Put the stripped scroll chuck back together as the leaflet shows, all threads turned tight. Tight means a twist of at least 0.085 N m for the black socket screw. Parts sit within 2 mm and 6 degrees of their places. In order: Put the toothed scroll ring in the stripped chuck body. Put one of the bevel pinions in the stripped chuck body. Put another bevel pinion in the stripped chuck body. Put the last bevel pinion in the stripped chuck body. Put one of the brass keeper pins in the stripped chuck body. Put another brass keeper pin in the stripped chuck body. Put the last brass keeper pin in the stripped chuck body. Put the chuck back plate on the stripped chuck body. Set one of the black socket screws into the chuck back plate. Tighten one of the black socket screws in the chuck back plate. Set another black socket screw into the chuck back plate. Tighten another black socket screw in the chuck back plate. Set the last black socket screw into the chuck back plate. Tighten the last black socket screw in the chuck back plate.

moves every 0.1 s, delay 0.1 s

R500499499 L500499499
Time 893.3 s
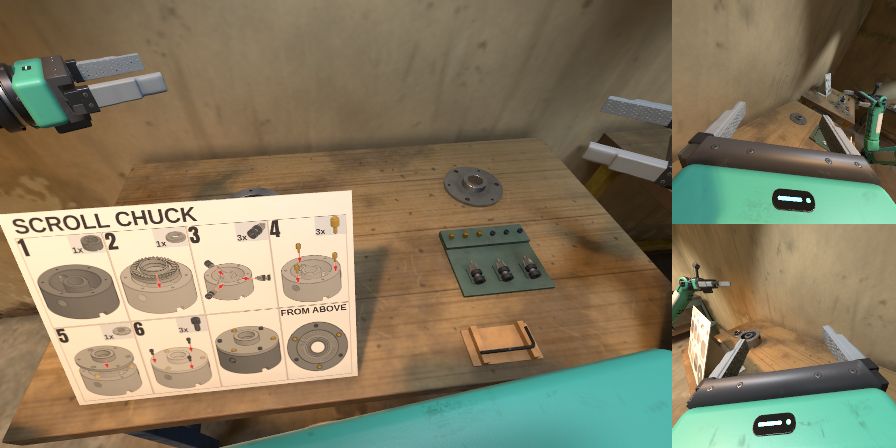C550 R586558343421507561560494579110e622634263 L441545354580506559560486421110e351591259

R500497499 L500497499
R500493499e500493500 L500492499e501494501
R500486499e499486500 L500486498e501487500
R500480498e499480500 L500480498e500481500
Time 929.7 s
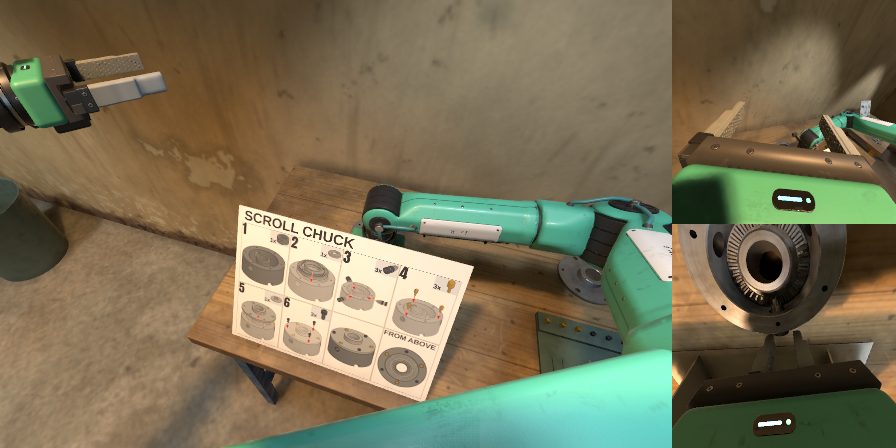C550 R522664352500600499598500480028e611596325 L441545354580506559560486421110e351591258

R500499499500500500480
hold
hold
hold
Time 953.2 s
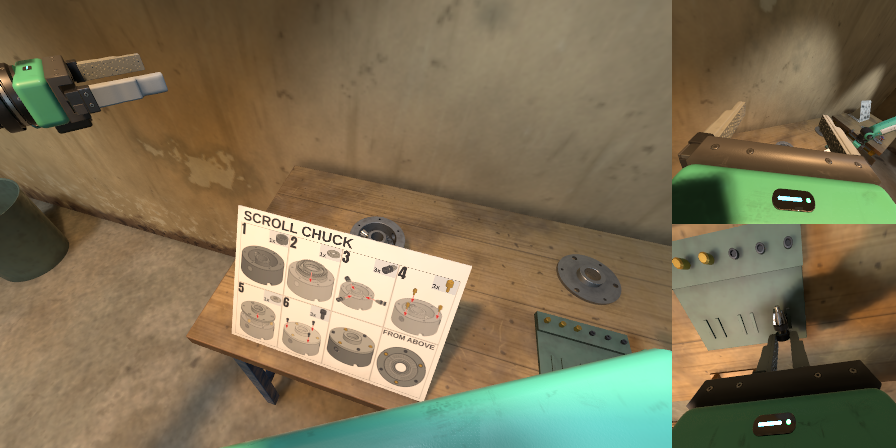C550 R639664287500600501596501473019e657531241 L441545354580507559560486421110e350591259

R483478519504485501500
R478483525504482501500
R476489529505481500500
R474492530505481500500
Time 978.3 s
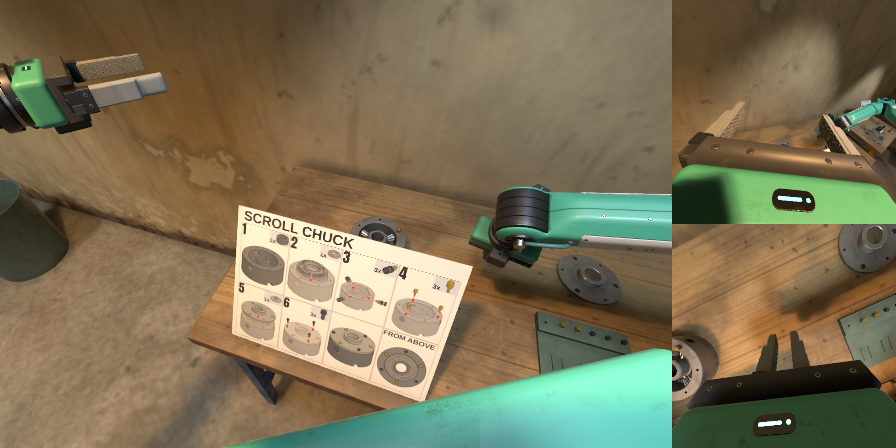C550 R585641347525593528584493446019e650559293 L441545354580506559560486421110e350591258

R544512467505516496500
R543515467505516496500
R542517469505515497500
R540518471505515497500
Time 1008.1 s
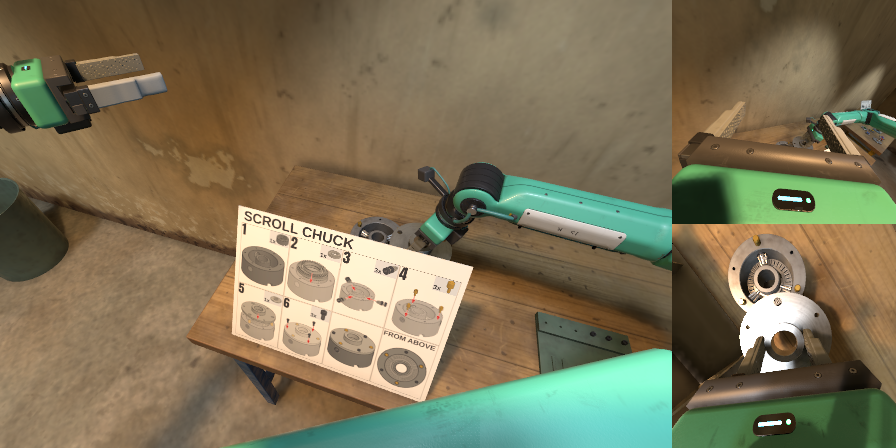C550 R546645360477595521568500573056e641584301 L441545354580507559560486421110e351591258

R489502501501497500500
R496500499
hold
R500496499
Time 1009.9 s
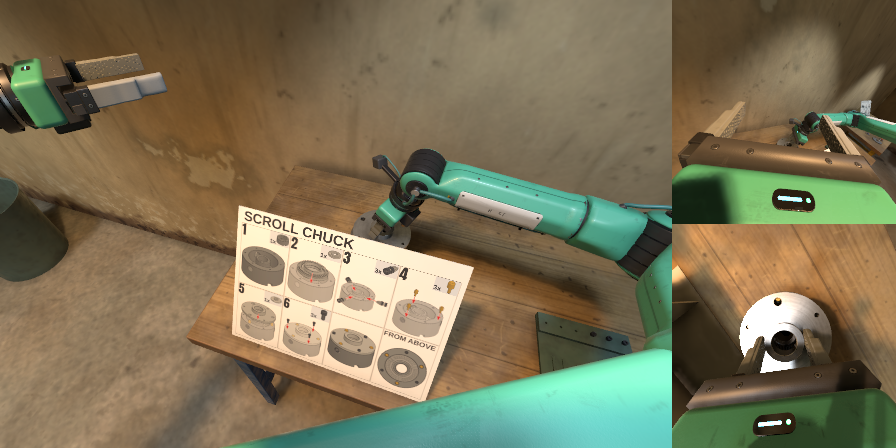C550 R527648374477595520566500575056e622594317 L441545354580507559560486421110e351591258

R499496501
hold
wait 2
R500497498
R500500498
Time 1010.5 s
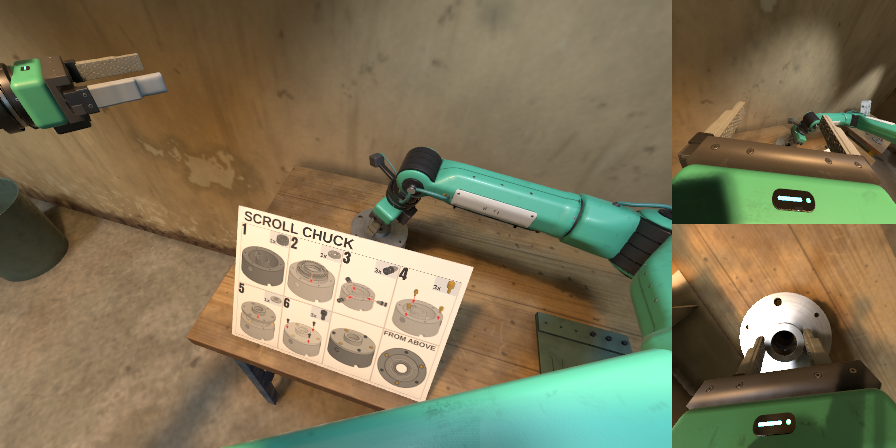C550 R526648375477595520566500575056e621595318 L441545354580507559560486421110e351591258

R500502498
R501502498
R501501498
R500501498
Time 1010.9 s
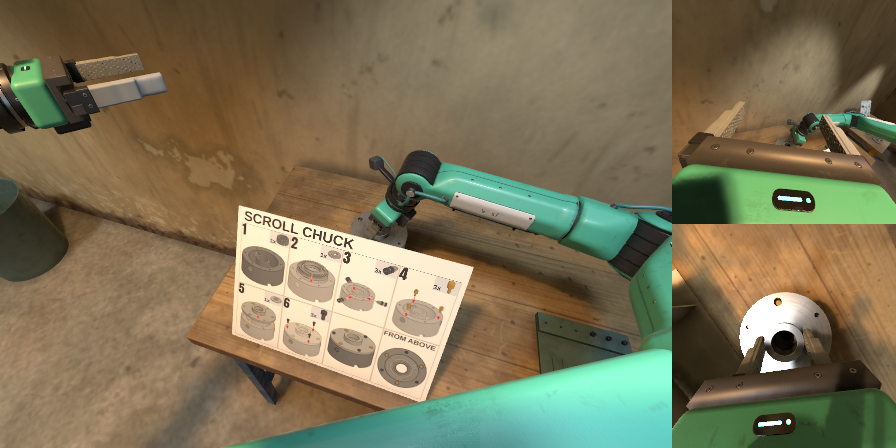C550 R526650375477595520566500575056e620595318 L441545354580507559560486421110e351591258

R500501498
R500502498
R501502499
R500502499
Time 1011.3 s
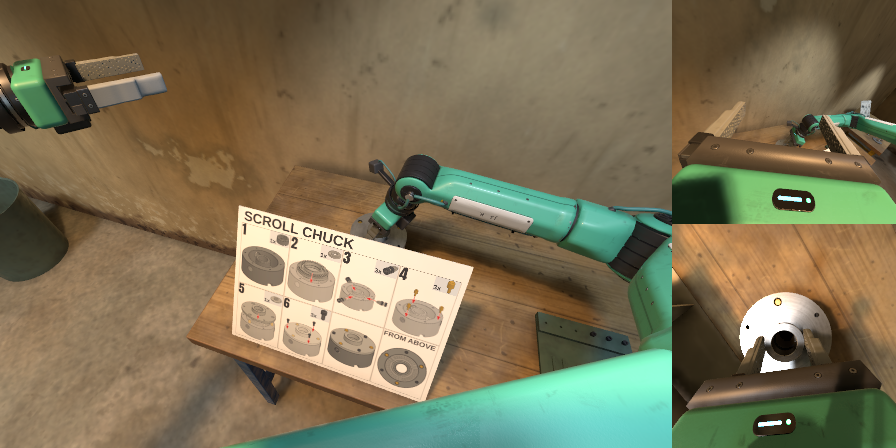C550 R526653374477595520566500575056e620596318 L441545354580507559560486421110e351591258

R500501499
R501501498
R501501498
hold
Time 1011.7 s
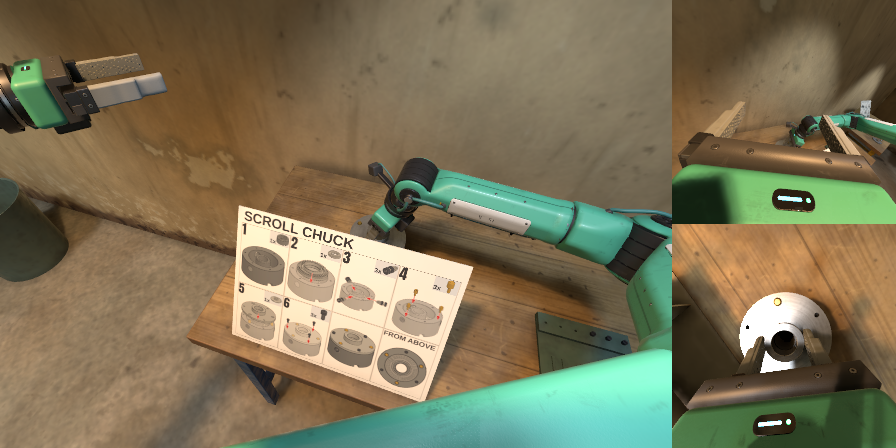C550 R526654375477595520566500575056e620597318 L441545354580507559560486421110e351591258

hold
R500504499500500500514
hold
R501503499
hold
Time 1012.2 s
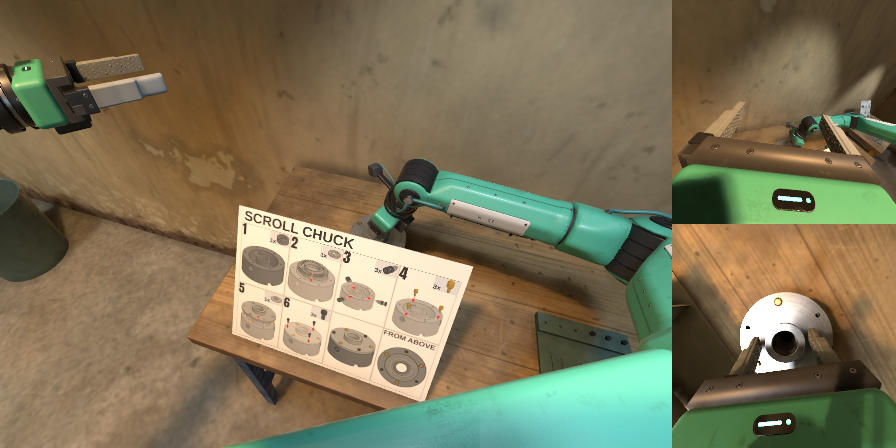C550 R526655375477595521566500575070e620597318 L441545354580506559560486421110e351591258

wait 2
R501502499
R501500499
R502496499
R503488498499499500500
R506482496500497499490
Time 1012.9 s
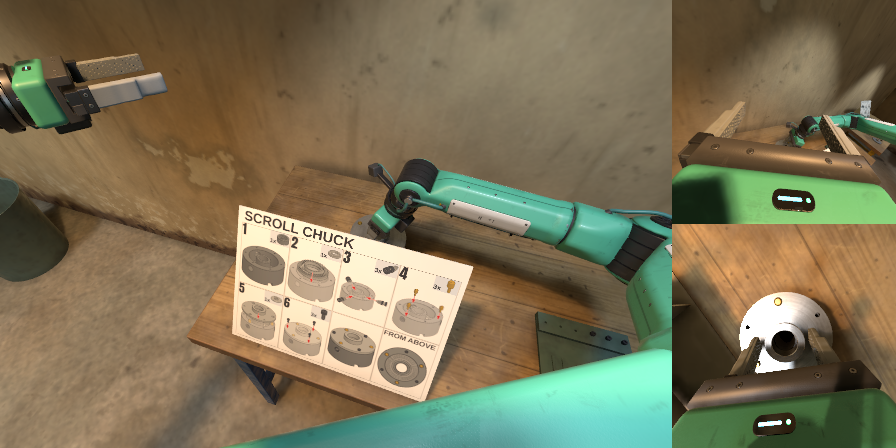C550 R526654375477595520566500575070e620597318 L441545354580507559560486421110e351591258

R515482491501494498500
R525485485501490496480
R536490480501486495500
R544495476501484495491
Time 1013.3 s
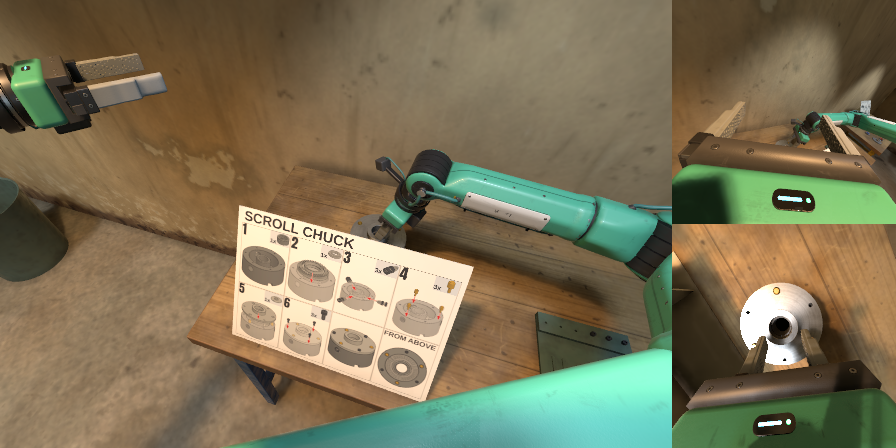C550 R532648372478596519559497581048e626592315 L441545354580506559560486421110e351591258

R549500474501483494500
R550502473501482494493
R550503473500482494500
R550503474500482494493
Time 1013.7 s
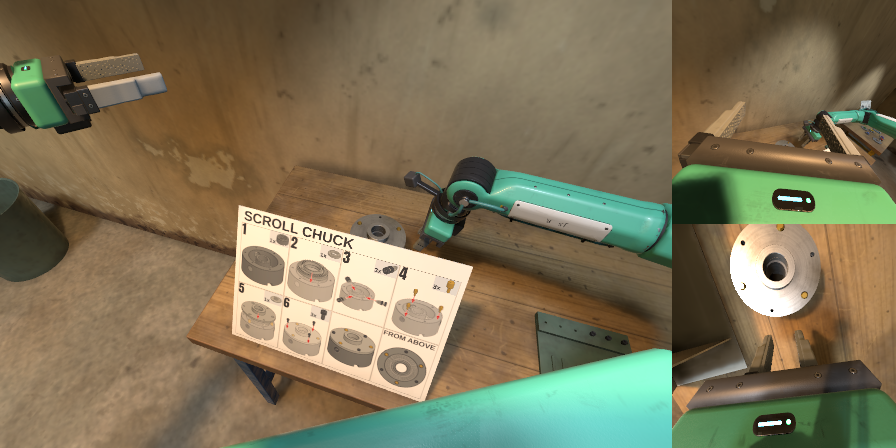C550 R551647361482597516537491593032e640584303 L441545354580506559560486421110e351591258

R549504474500481495500
R549504473500481495495
R550504473500482495500
R550504473500482495500
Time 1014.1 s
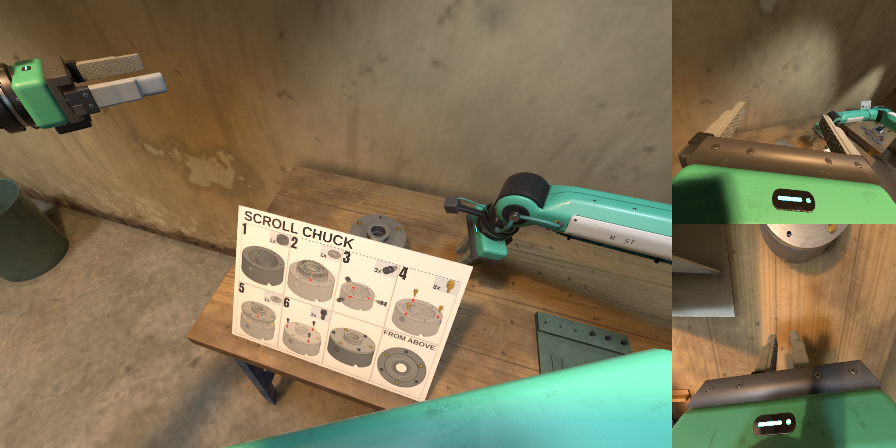C550 R570649352485598513513489599020e652572287 L441545354580506559560486421110e351591258

R550504473499482495500
R549503473499481495500
R549504473499481495500
R550504473499481496500
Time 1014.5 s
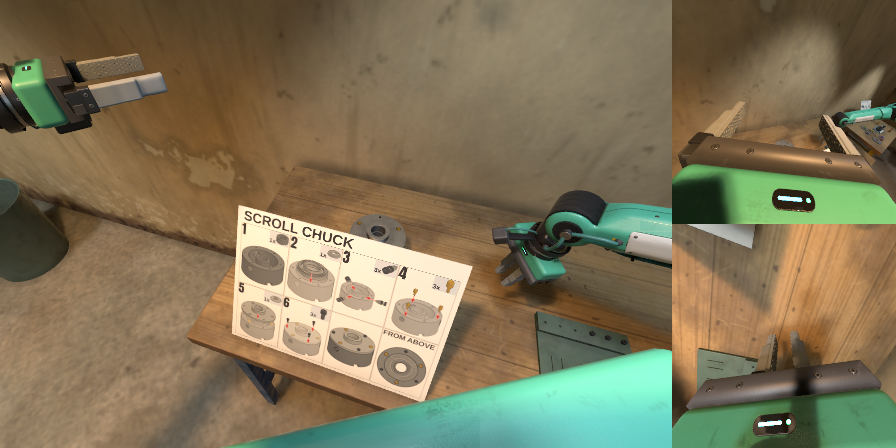C550 R594651339490599508481490598020e658559272 L441545354580507559560486421110e350591258

R549504474499481496500
R549505474499481496500
R549506474498482496500
R547508474498482496500
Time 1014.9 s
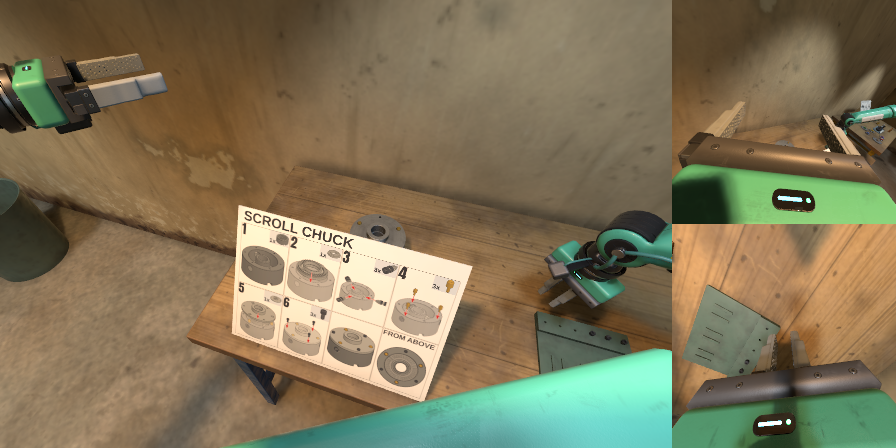C550 R616653328495600505454493589020e659546260 L441545354580507559560486421110e350591259

R544511476498483497500
R537513480499485497500
R526514486499488498500
R517513491499491498500
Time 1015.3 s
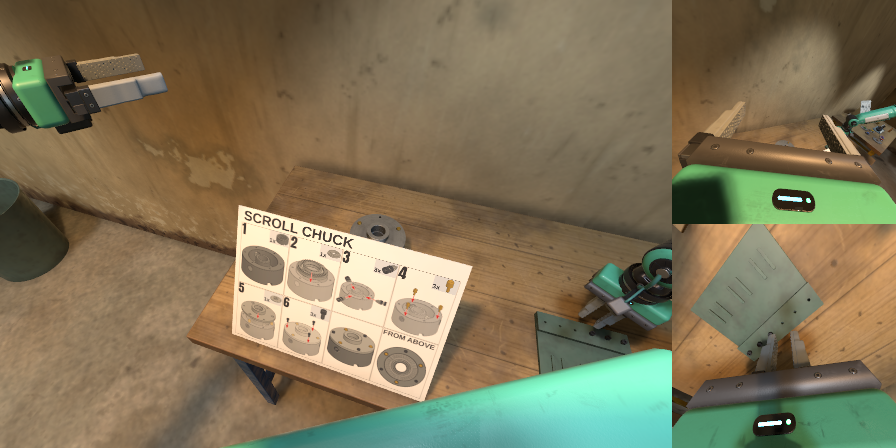C550 R634658319498600501434498575020e659538255 L441545354580507559560486421110e350591259

R508509495499495499500
R502504497500498499500
hold
hold
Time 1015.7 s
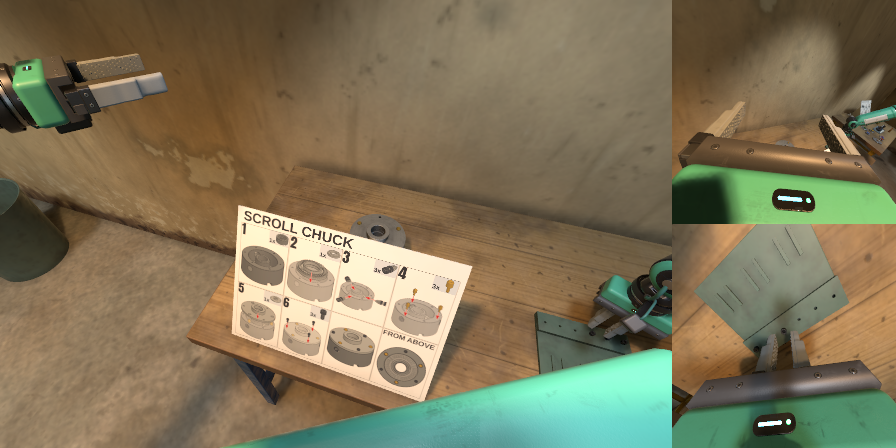C550 R639662316500600500427500569020e659539255 L441545354580507559560486421110e350591259

R500499499500500500500
hold
hold
hold
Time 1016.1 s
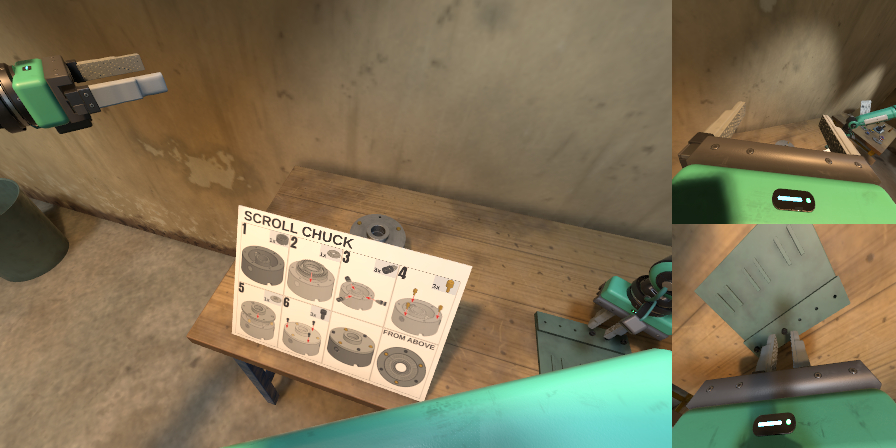C550 R639663316500600500427500569020e659539256 L441545354580507559560486421110e350591259

R499500499
R499503499
R499508499
R499512499
R499511499
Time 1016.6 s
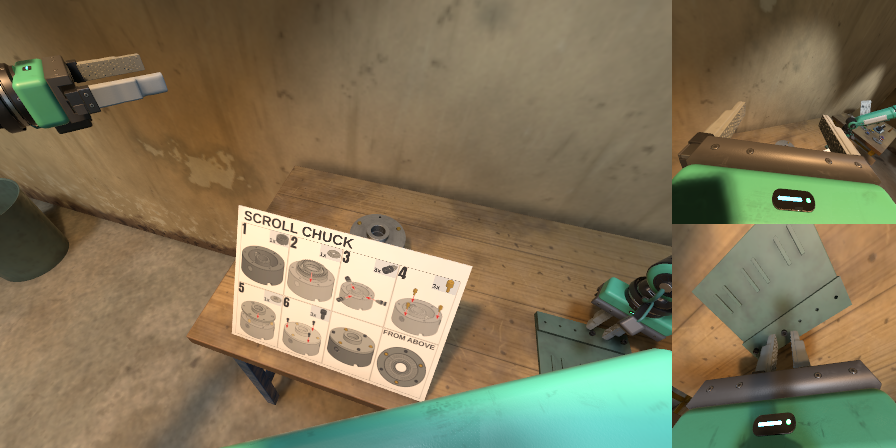C550 R639664316500600500427500569020e659540257 L441545354580507559560486421110e350591259

R500506499
R499502498
R499500498500500500480
hold
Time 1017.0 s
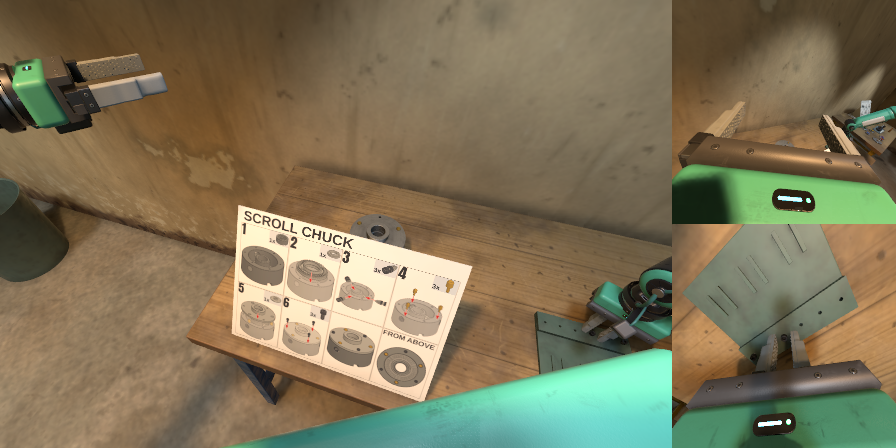C550 R639668316500600500427500569020e659542258 L441545354580507559560486421110e350591259

hold
hold
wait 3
R499496499
R499491500
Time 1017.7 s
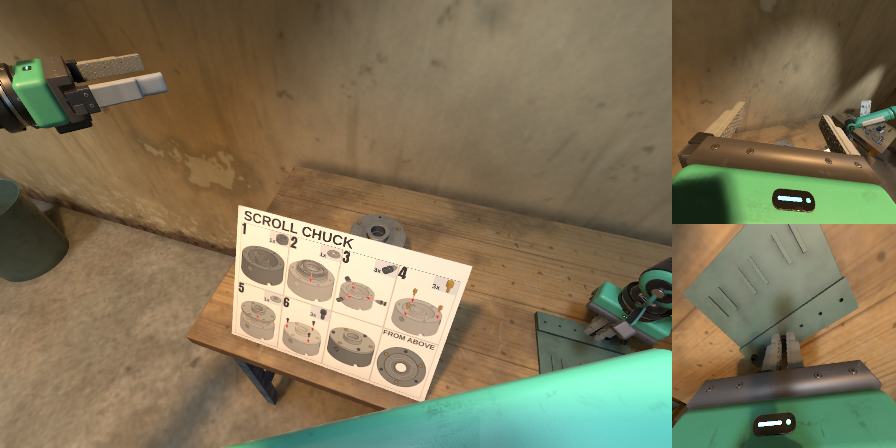C550 R639668316500600500427500569009e659542258 L441545354580507559560486421110e350591259

R498484501500498500500
R494478505500495500500
R486475512500491500500
R476476519500488500500
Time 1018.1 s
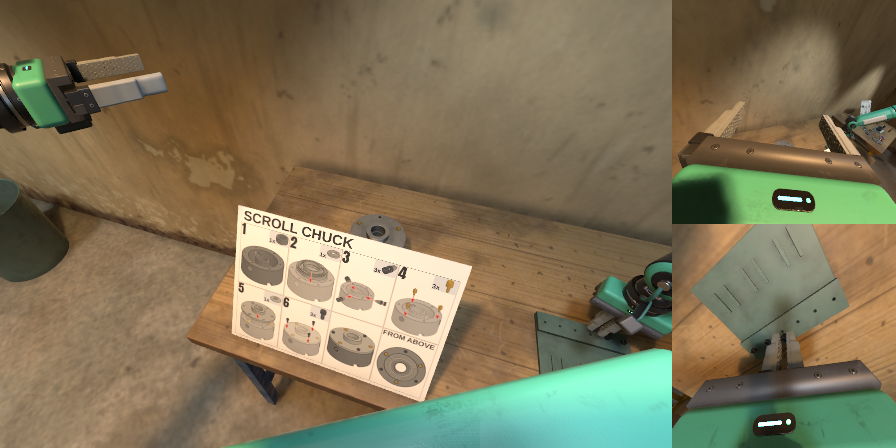C550 R638662317500600500425500566009e659539256 L441545354580507559560486421110e350591259

R468480528500485500500
R462484534500482500500
R460488536500482500500
R459491537501482500500
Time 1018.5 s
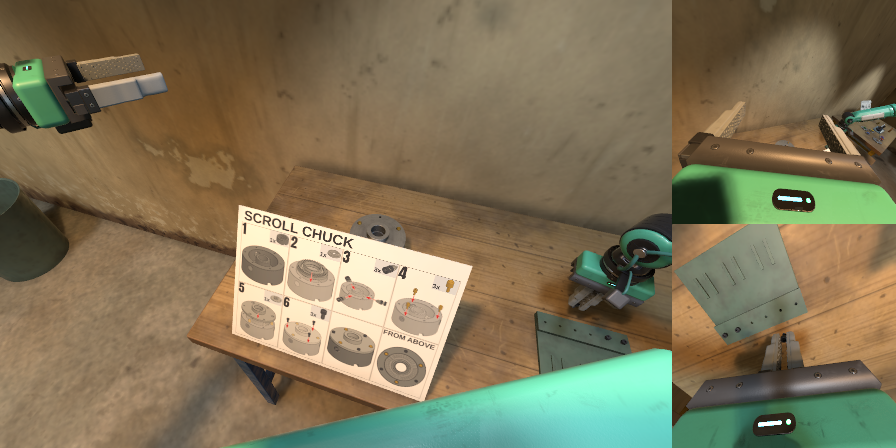C550 R627654327500600500414500552009e659545261 L441545354580507559560486421110e350591259

R459492537501482500500
R458493536500481500500
R456494534500481500500
R454494532500482500500
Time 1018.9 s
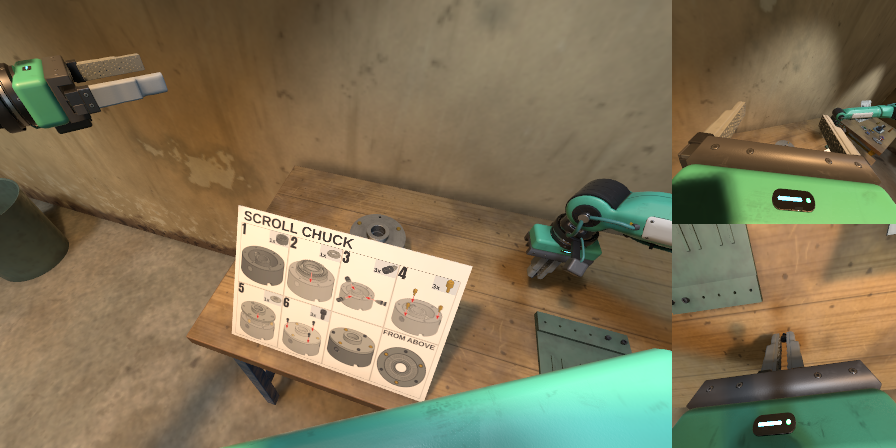C550 R610651343500600500404500527009e657561274 L441545354580507559560486421110e350591258

R452494529501482500500
R450494526501482500500
R449494522501482500500
R448493520500481500500
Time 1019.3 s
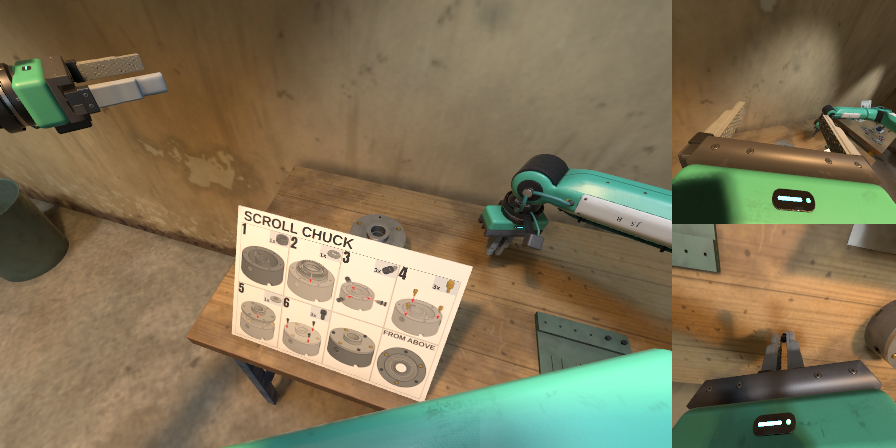C550 R590649356500600500400500500009e649577290 L441545354580507559560486421110e350591258

R447494517500481500500
R445494513501482500500
R445494509501482500500
R445494507500482500500
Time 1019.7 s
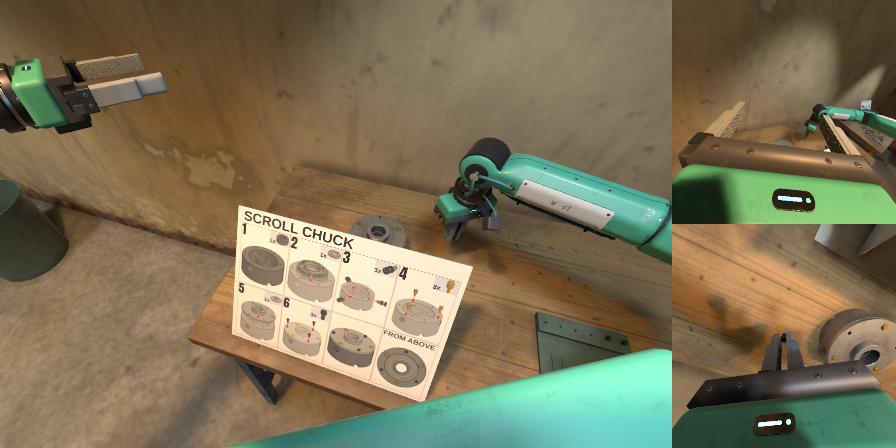C550 R565646365500600500405500469009e637587306 L441545354580507559560486421110e351591258

R444495505500482500500
R444495503500481500500
R444496502500481500500
R446498502500482500500
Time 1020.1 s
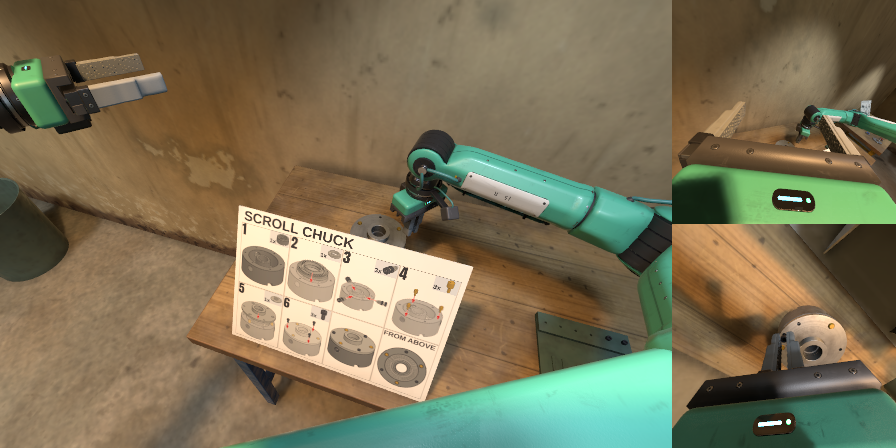C550 R541644368500600500417500444009e620593320 L441545354580507559560486421110e351591258

R449500502501483500500
R455502501501485500500
R466505500500489501500
R477506500500492501500
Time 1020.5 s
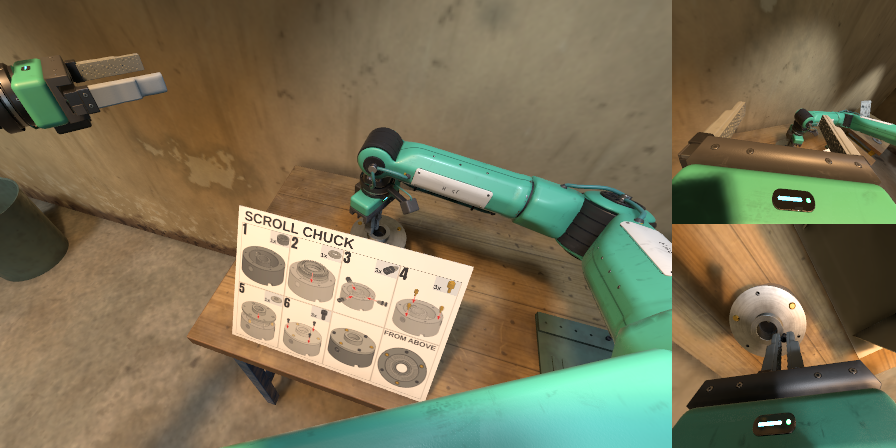C550 R519645369501600500433501425009e603596330 L441545354580507559560486421110e351591258

R489505500500495501500
R497503500
R500501499
hold
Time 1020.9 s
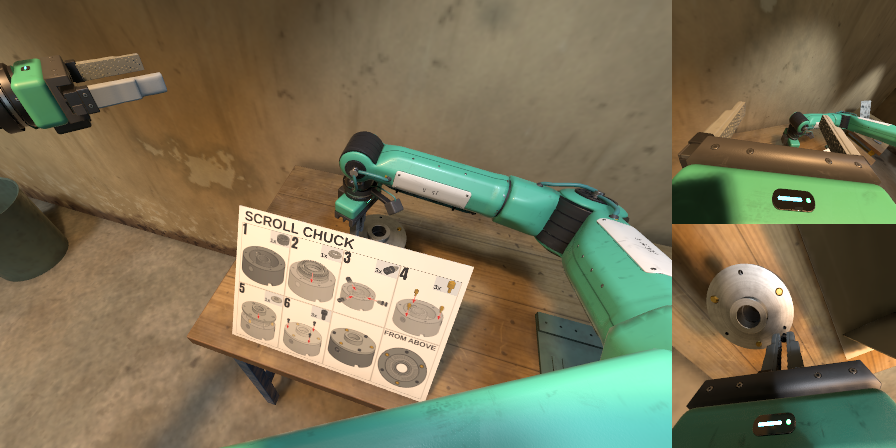C550 R513647370500600500440500420009e598597332 L441545354580506559560486421110e351591258

hold
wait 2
Re499496502
Re501483507
R500499499e503471511
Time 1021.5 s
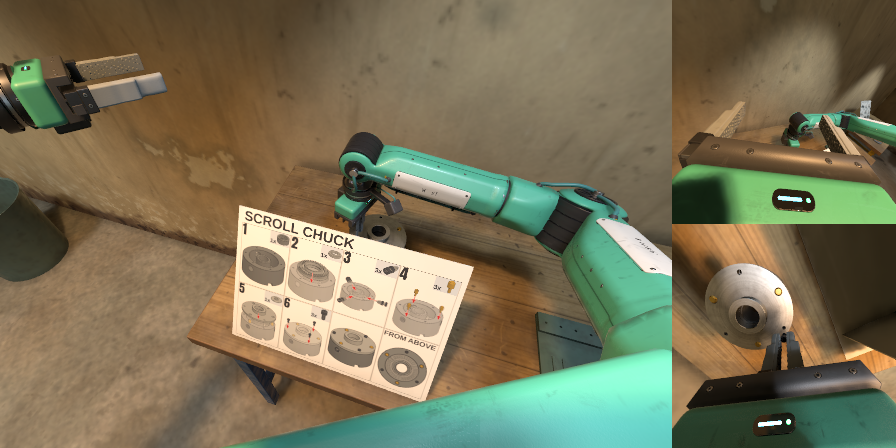C550 R512647369500600500440500420009e598596332 L441545354580506559560486421110e351591258

Re501465513
R501499499e500464512
Re500465510
Re496465510
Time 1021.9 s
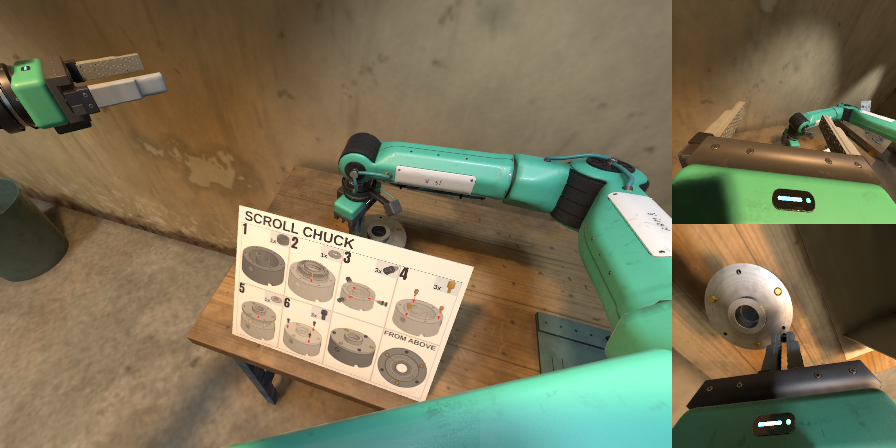C550 R512647369501600500440500420009e599582337 L441545354580506559560486421110e351591258

Re494466509
R501499499e493465508
Re489464508
Re488465507
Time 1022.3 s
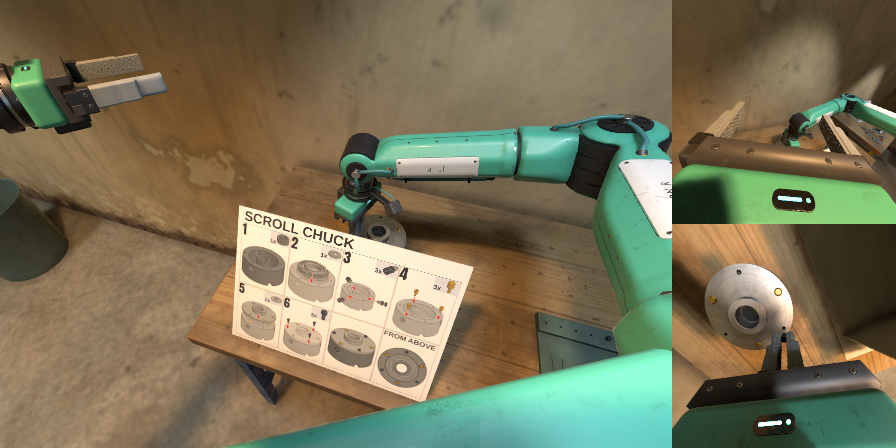C550 R512647369500600500440500420009e598567340 L441545354580506559560486421110e351591258

Re490476505
hold
hold
hold
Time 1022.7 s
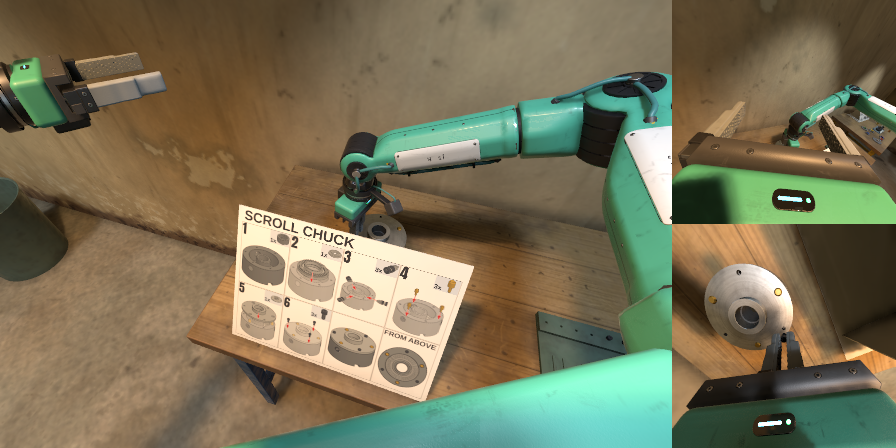C550 R512647370500600500440500420009e595556342 L441545354580506559560486421110e351591258

hold
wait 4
R501500499
R501503498
R501505498
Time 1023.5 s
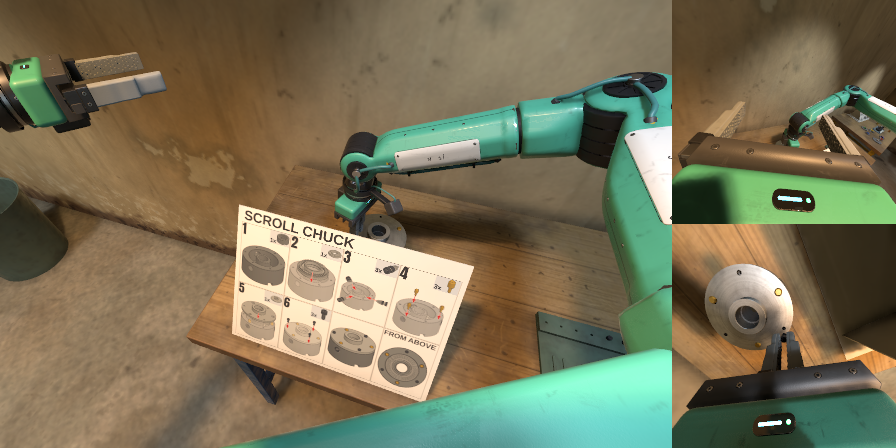C550 R512647370500600500440500420009e595557342 L441545354580506559560486421110e351591258

R501505499
R501504499
R501505499
R501505499
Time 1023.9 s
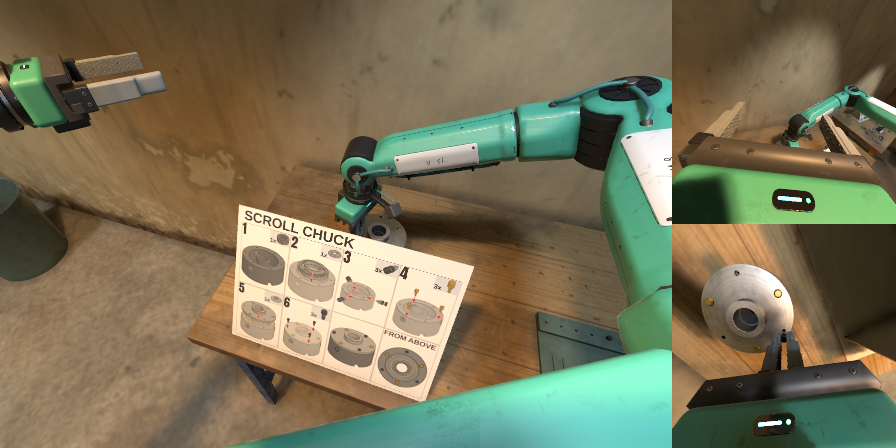C550 R512649369500600500440500420009e595558342 L441545354580506559560486421110e351591258

R501505499
R500505499
R500505499
R501504499
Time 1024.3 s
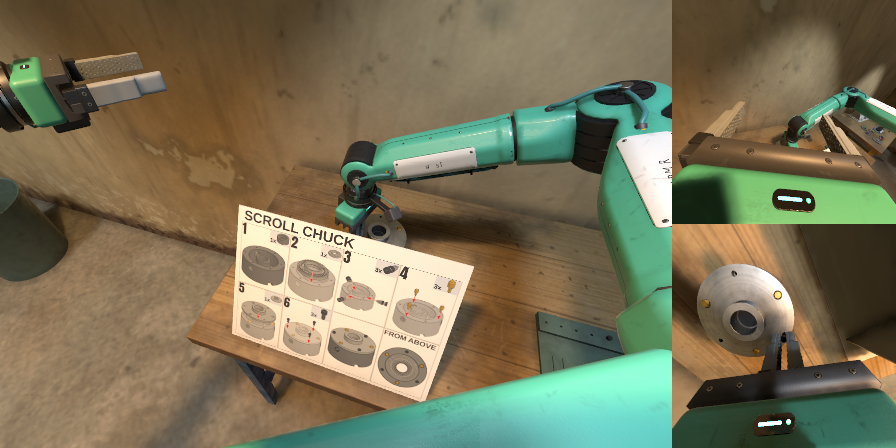C550 R512652369500600500440500420009e594559342 L441545354580506559560486421110e351591258

R501504499
R501505499
R501505499
R501504499
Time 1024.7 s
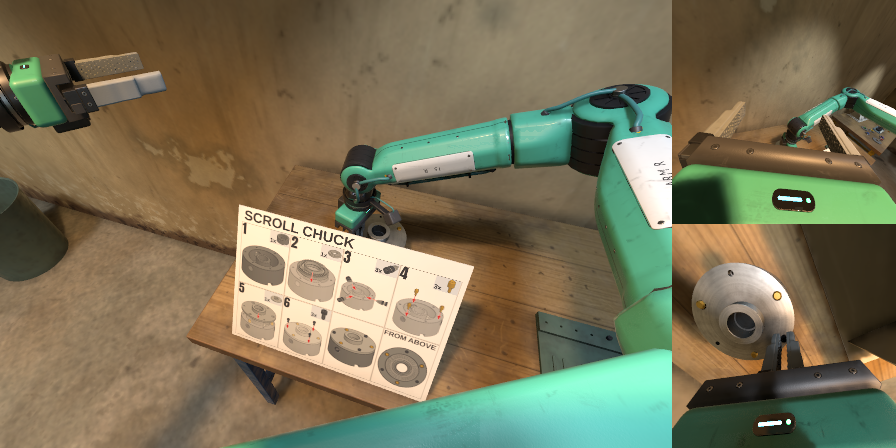C550 R512654369500600500440500420009e594561342 L441545354580506559560486421110e351591258

R501499499
hold
hold
hold
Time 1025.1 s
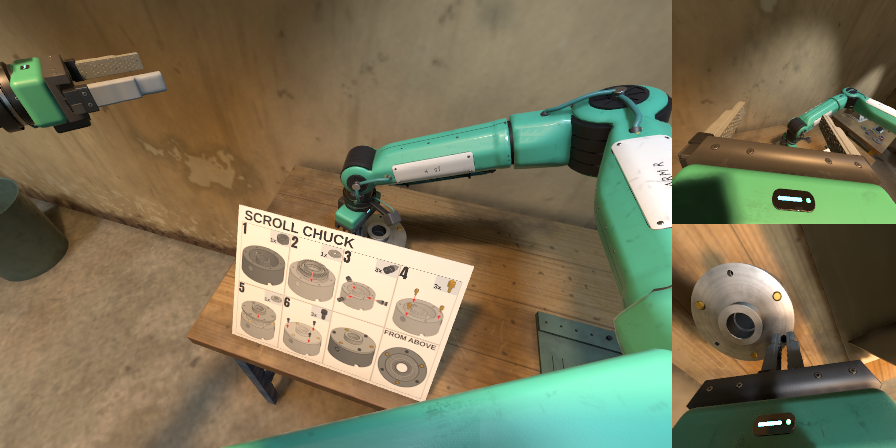C550 R513654369500600500440500420009e594561342 L441545354580506559560486421110e351591258

hold
R501499499500524500500
R501499499500548500500
R501499499500558500500
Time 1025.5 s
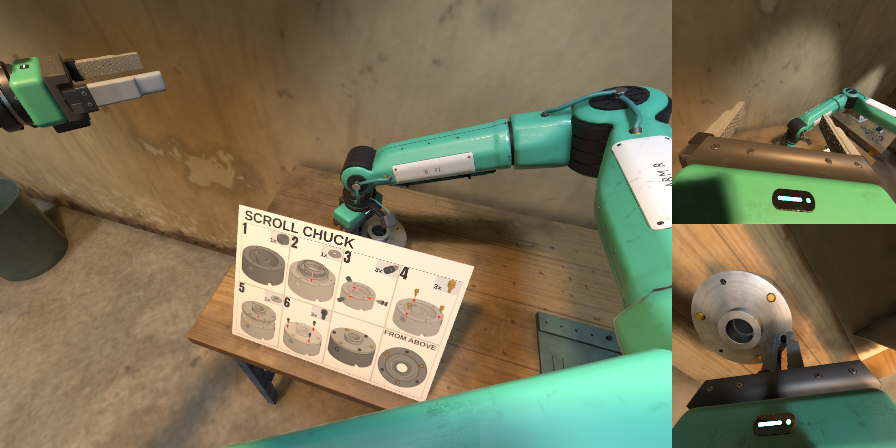C550 R513654369500600500423500437009e594561342 L441545354580506559560486421110e351591258

R501499499500559500500e500501500
R501499499500559499500
R501499499500559499500
R501499499500559500500
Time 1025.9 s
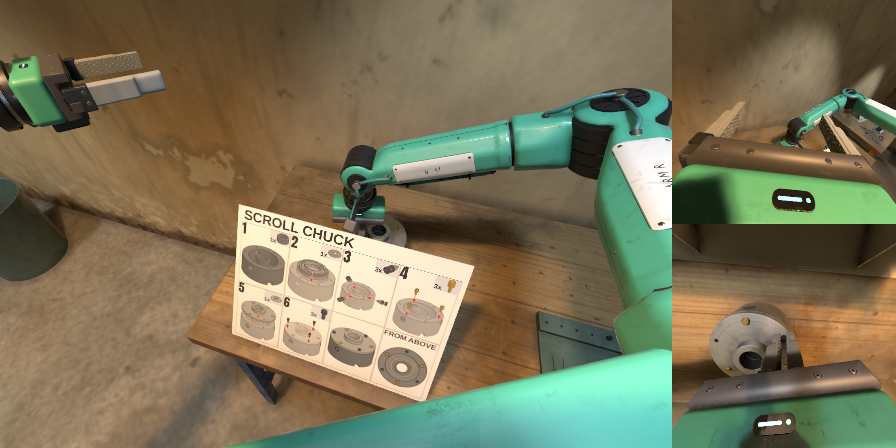C550 R513654369500600500402500518009e594562342 L441544354580506559560486421110e351591258

R501499499500559500500
R501499499500559500500
R501499499501559500500e499503500
R501499499501559499500
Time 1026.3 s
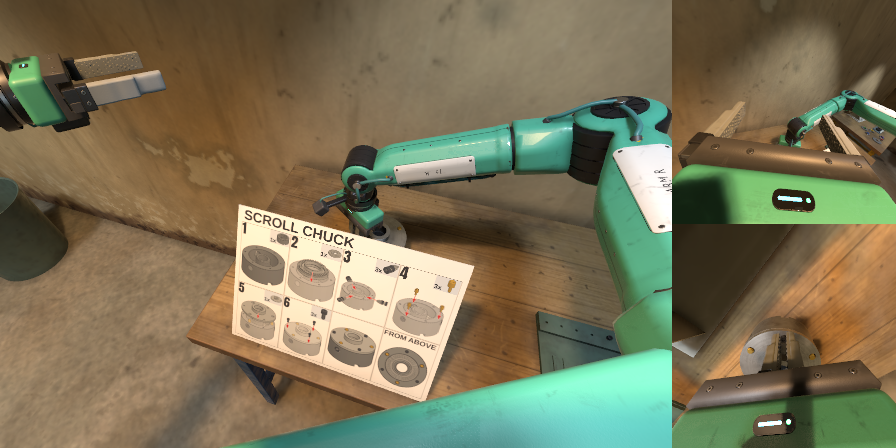C550 R513654369500600500450500587009e595564342 L441544354580506559560486421110e351591258

R501499499500559499500
R501499499500559500500e499505500
R501499499501558500500
R501499499501559500500
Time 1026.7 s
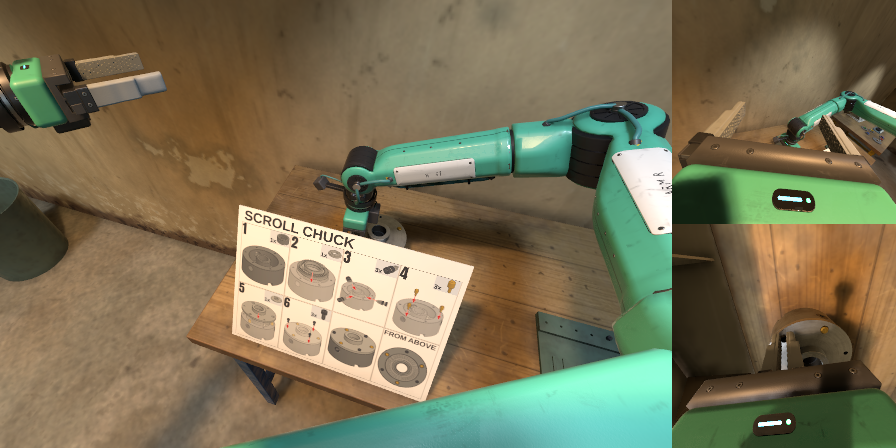C550 R513654369500600500534500594009e596565341 L441545354580506559560486421110e351591258

R501499499500559500500e499504500
R501499499500559500500
R500499499500559499500
R500498499500559499500
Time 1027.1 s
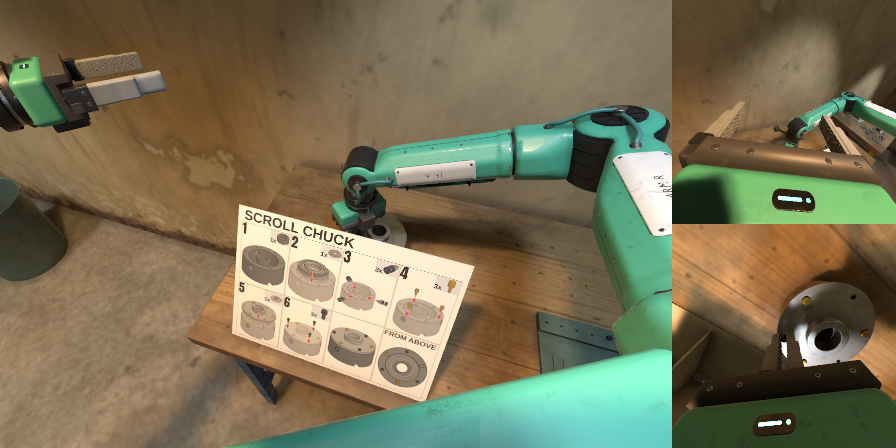C550 R513654369500600500594500535009e597567341 L441545354580506559560486421110e351591258

R500498499500559500500e499503500
R500498499501559500500
R500498499501559499500
R500498499500559500500
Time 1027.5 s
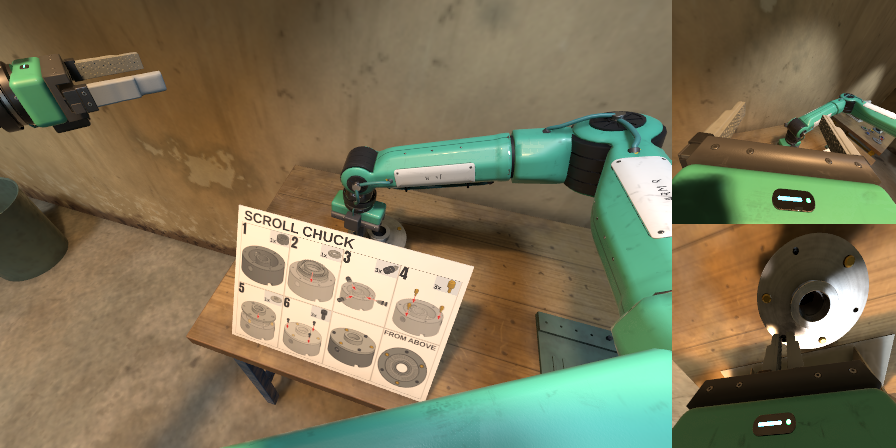C550 R513654369500600500587500451009e597569340 L441545354580506559560486421110e351591258

R500498499500559500500
R500498500500559500500e498505500
R500498500500555500500
R500498500500535500500
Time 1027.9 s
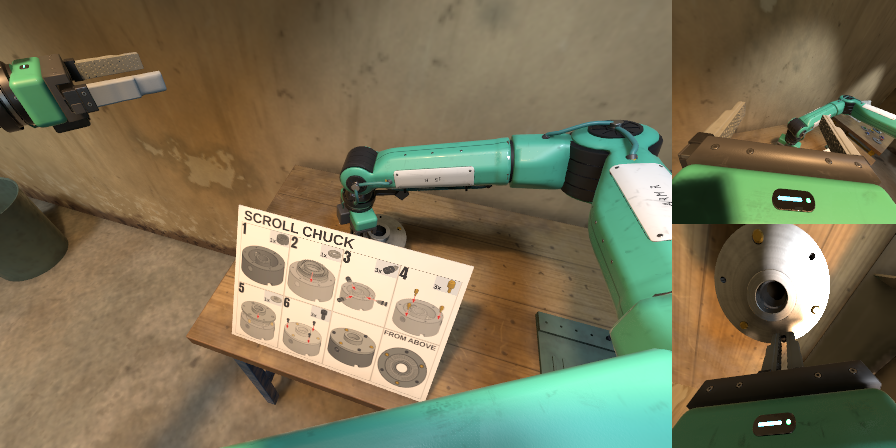C550 R512654369500600500519500402009e597572340 L441545354580507559560486421110e351591258

hold
hold
hold
R500499499
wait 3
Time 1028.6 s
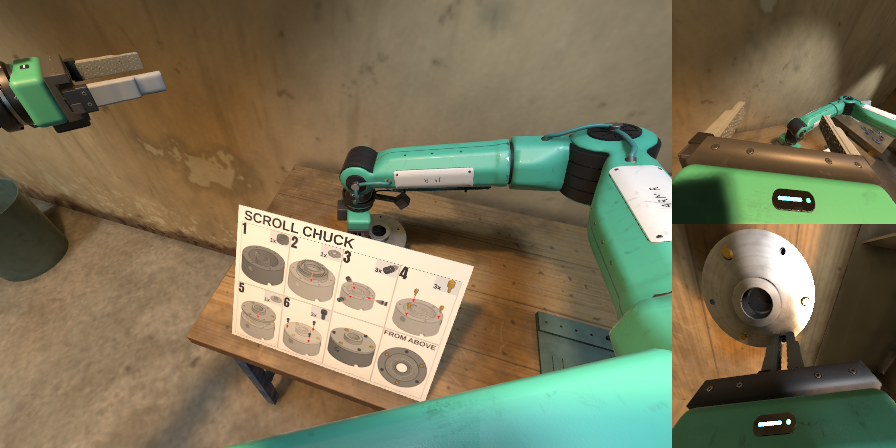C550 R512654369500600500499500400009e597573340 L441545354580507559560486421110e351591258

hold
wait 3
R500499499500493500510
R500498499500482500508
R501498499500465501500
